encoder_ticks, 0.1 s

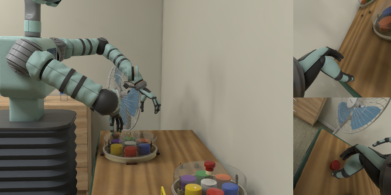R joints 62 19 -81 101 54 -64 57, 341 120 894, 0 0 -100, 45 89 0, 47, tips 13 9 105, 17 69 105, 3 68 105. L joints 80 67 -95 107 68 -39 58, 504 194 978, 0 -1 -100, -87 49 0, 60, tips 13 -3 105, 17 -76 106, 3 -76 105. Torso joints 332. Base. Camera 348 -1365 1330, 9 98 -18, 100 -9 2
2756,2259,1122,3194,2666,1321,2692,47,13,9,105,17,69,105,3,68,105,2963,2812,963,3267,2818,1607,2709,60,13,-3,105,17,-76,106,3,-76,105,332,0,0,2048

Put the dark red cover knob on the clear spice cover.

2742,2254,1115,3179,2647,1336,2683,40,13,13,105,17,64,105,3,63,105,2963,2812,963,3267,2818,1607,2709,60,13,-4,105,17,-76,106,3,-75,105,332,0,0,2048
